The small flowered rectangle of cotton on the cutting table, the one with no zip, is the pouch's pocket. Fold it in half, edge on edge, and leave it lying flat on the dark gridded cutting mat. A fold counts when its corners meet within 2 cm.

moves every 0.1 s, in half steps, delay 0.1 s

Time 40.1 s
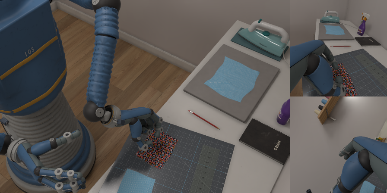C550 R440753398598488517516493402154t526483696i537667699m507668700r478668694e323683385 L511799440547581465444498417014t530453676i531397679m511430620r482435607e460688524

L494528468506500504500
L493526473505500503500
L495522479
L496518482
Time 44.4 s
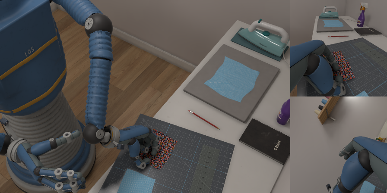C550 R440753398598487517516493402154t526483696i537667699m507668700r478668694e323683385 L508815431545584469444499417008t530450676i532403678m511430620r482435607e454705517

L500504506t499497500i500505500
Lt499496500i501505500
Lt499496500i501505500
L500504506t499496500i501505500
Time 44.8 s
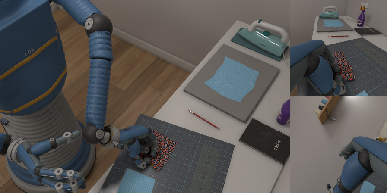C550 R440753398598487517516493402154t526483696i537667699m507668700r478668694e323683385 L508815431545584469444499417002t531447676i533409679m511430620r482435607e454705517

Lt498496500i500505500
Lt498496500i500505500
Lt498495500i500505500
Lt498495500i500505499
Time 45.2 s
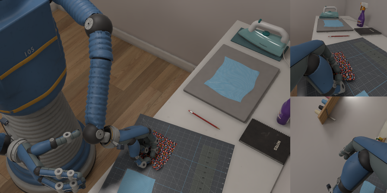C550 R440753398598487517516493402154t526483696i537667699m507668700r478668694e323683385 L508815431545584469444499417000t531444676i533415679m511430620r482435607e454705517

Lt498495500
Lt498495500i500503499
Lt498495500
Lt498500500i500501500
Lt499495498i501506497m500500498r500500498
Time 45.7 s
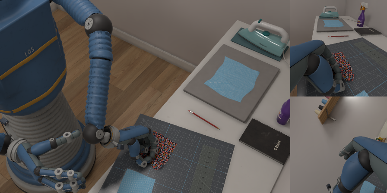C550 R440753398598487517516493402154t526483696i537667699m507668700r478668694e323683385 L508815431545584469444499417000t531442676i534416679m511430620r482435607e454705517

Lt499489495i502511494m500501495r500500495
Lt500483493i503515491m500501495
Lt500484493m500501495r500500495
Li503514492m500500495r500500495
